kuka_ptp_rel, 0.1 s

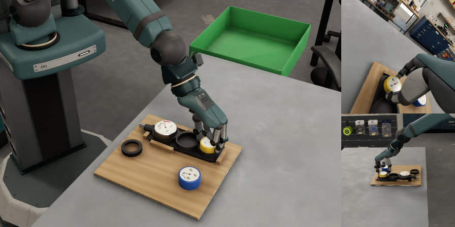R joints -10 38 83 22 2, 724 133 47, 0 2 -100, 99 14 0, 24, tips 16 19 124, 15 71 126, 6 45 65. Torso joints 479. Camera 1266 -374 726, -63 46 -63, 59 81 0

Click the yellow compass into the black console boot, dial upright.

PTP_REL {A1 -0.22, A2 0.06, A3 -0.03, A4 -0.22, A5 -3.55}
GRIP(8.1)
